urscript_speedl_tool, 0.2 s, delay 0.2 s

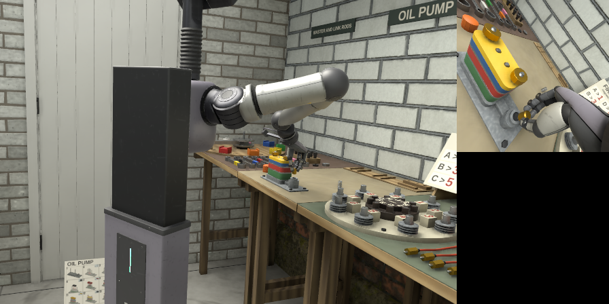R 260 275 1406, 0 100 0, 83 0 56, 9, tips 13 27 104, 20 49 105, 5 47 105, -9 36 47. Base. Camera 1203, 1 16 99, 100 -6 0

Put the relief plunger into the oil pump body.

speedl(in_tool([0.002, 0.003, 0.035, -0.05, -0.03, 0.00]), a=5)
rq_move(255)
set_thumb([0.000, 0.000, 0.000])
set_index([0.000, 0.000, 0.000])
set_middle([0.000, 0.000, 0.000])
set_ring([0.000, 0.000, 0.000])
set_base([0.000, 0.000, 0.00])
